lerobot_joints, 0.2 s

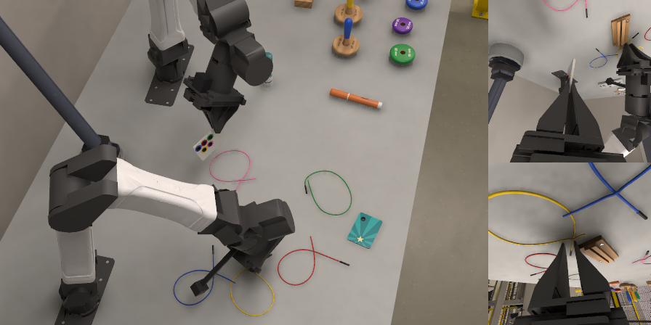R joints 21 10 120 31 74 -36, 371 -161 14, 21 36 -91, -86 51 1, 14. L joints 43 5 88 77 57 -84, 261 32 181, -26 -51 -82, 78 -61 13, 2. Camera 544 -771 1278, -16 55 -82, 97 23 -4
{"right_j1.pos": 20.6, "right_j2.pos": 9.6, "right_j3.pos": 119.8, "right_j4.pos": 31.0, "right_j5.pos": 74.5, "right_j6.pos": -35.9, "right_grip.pos": 19, "left_j1.pos": 43.3, "left_j2.pos": 4.8, "left_j3.pos": 87.7, "left_j4.pos": 76.6, "left_j5.pos": 56.5, "left_j6.pos": -84.1, "left_grip.pos": 3}

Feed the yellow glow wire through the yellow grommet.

{"right_j1.pos": 20.4, "right_j2.pos": 9.4, "right_j3.pos": 120.1, "right_j4.pos": 30.5, "right_j5.pos": 74.4, "right_j6.pos": -36.0, "right_grip.pos": 15, "left_j1.pos": 43.3, "left_j2.pos": 4.8, "left_j3.pos": 87.7, "left_j4.pos": 76.6, "left_j5.pos": 56.5, "left_j6.pos": -84.1, "left_grip.pos": 0}
